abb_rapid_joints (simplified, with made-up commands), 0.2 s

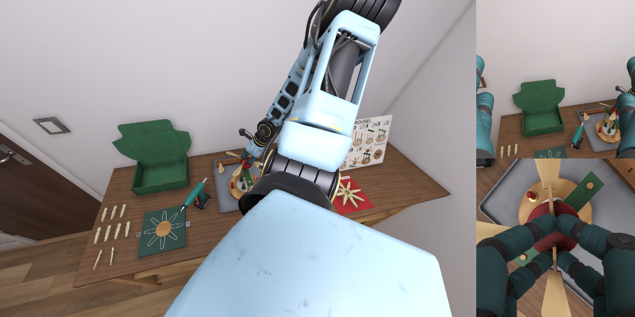R joints -1 133 -65 128 -60 -1 -98, 261 -503 263, 33 -4 -94, -11 -99 0, 0, tips 19 -6 130, 19 7 131, -19 7 131, -19 -9 131. L joints 72 43 2 124 -79 79 -72, 349 134 830, 48 -88 -7, -88 -48 -1, 112, tips 19 66 131, 19 -66 131, -19 -66 131, -19 66 131. Torso joints 902. Base. Head -63 49. Camera 88 -70 799, 30 -58 -76, -89 -46 0
T_ROB_R: MoveAbsJ [-0.9,132.6,-65.4,127.7,-60.1,-0.7,-97.6], v10, fine, tool0;
T_ROB_R: g_MoveTo 0.0;
T_ROB_R: Set_thumb [18.7,-5.7,130.4];
T_ROB_R: Set_index [18.6,7.3,130.6];
T_ROB_R: Set_middle [-18.6,7.0,130.9];
T_ROB_R: Set_ring [-18.6,-8.6,130.8];
T_ROB_L: MoveAbsJ [72.3,43.3,1.6,124.2,-79.2,79.3,-72.0], v10, fine, tool0;
T_ROB_L: g_MoveTo 111.7;
T_ROB_L: Set_thumb [18.6,66.1,131.0];
T_ROB_L: Set_index [18.6,-66.1,131.0];
T_ROB_L: Set_middle [-18.6,-66.1,131.0];
T_ROB_L: Set_ring [-18.6,66.1,131.0];
Set_torso [902.0];
Set_base [0.0,0.0,0.0];
Set_head [-62.5,49.1];

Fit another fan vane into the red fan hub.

T_ROB_R: MoveAbsJ [-16.1,138.5,-57.5,130.6,-48.2,-10.7,-90.0], v400, fine, tool0;
T_ROB_R: Set_thumb [18.7,-3.1,129.5];
T_ROB_R: Set_index [18.6,4.0,129.4];
T_ROB_R: Set_middle [-18.6,1.6,128.7];
T_ROB_R: Set_ring [-18.6,-4.0,128.9];
T_ROB_L: MoveAbsJ [72.3,43.3,1.6,124.2,-79.1,79.3,-72.0], v10, fine, tool0;
Set_base [0.1,0.1,0.0];
